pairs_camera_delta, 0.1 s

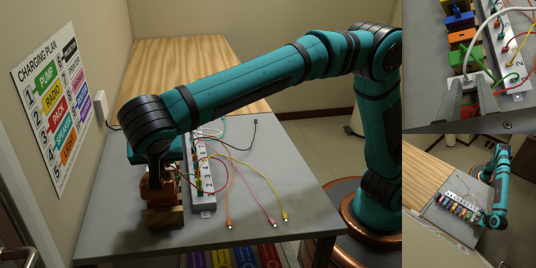R -97 68 739, -3 38 93, 99 -9 6, 22. Base. Camera 1399, -4 -85 -53

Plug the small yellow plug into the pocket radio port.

position x=+0 y=-2 z=-7 | base forward=+0 left=+0 turn_left=+0.0
